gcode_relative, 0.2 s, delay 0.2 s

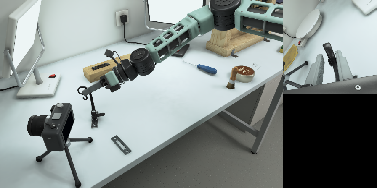R 768 415 104, 35 85 -40, 72 -52 -47, 24. Camera 113 663 598, 64 -48 -60, -60 -80 -1

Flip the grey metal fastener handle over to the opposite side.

G91 G1 X8.5 Y-3.2 Z-8.8 A2.4 B7.2 C-3.0 S24.1
